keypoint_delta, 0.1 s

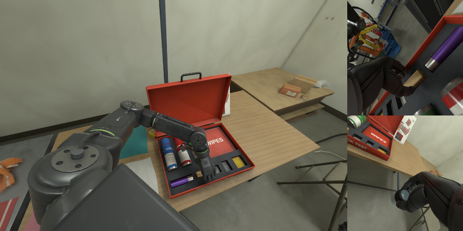R 504 485 -27, 0 100 0, 18 0 98, 28, tips 13 18 104, 18 59 106, 3 59 105, -11 53 102, -23 55 92. L 142 585 191, 18 98 8, -23 -4 97, 35, tips 12 -16 104, 18 -64 106, 3 -63 106, -10 -63 102, -23 -65 92. Base. Head 35 46. Camera 646, 0 72 70, 100 0 0

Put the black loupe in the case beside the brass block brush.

R500500500503500515497500486t502521494i499486496m501492497r500500500l500500500 L495475502496500507502500493t500506500i500495500m500494500r500494500l500495500 B500500500
